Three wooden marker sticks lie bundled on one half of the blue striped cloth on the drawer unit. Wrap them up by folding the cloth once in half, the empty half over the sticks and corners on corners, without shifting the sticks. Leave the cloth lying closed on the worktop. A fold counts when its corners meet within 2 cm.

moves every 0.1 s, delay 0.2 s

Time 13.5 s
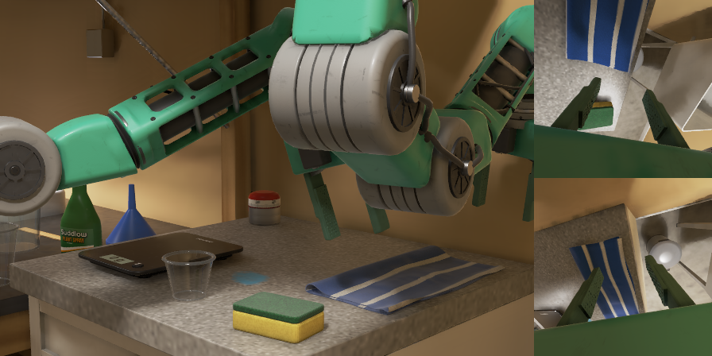C508 R587558536496599516571514431070e540527452 L530557495529595492569474433070e432529463

hold
hold
hold
hold
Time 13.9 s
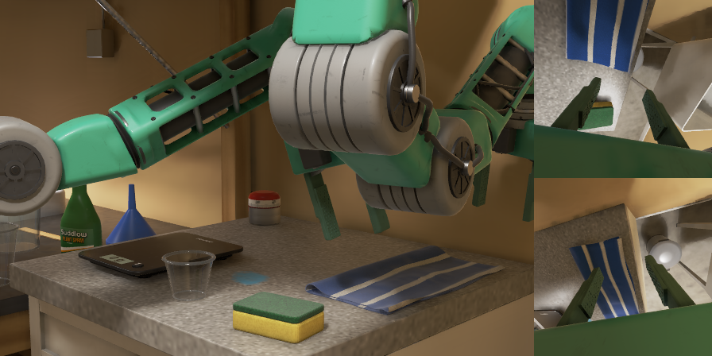C508 R587558536496599516571514431070e540527452 L530557495529595492569474433070e432529463

done
